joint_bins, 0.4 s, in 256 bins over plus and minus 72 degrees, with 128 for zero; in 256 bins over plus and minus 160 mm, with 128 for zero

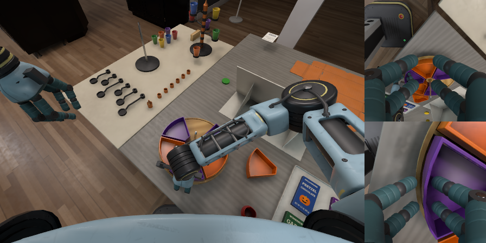R joints 78 14 -115 121 62 -77 130, 256 -12 71, 6 -4 -100, 96 -27 7, 16, tips 19 -17 130, 19 15 130, -19 16 131, -19 -16 131. L joints 84 87 -66 122 112 -96 -141, 363 301 338, -1 -26 -97, 100 0 -1, 17, tips 18 16 131, 19 -16 131, -19 -16 131, -19 16 131. Torso joints 742. Base. Head 0 57. Camera 123 2 659, 54 0 -84, 0 -100 0

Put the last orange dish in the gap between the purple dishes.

131 129 132 132 132 125 128 55 128 130 128 128 127 129 128 126 128 128 130 128 128 128 128 128 128 128 128 38 128 128 128 128 128 128 128 128 128 128 128 128 128 128 128 128 128 128
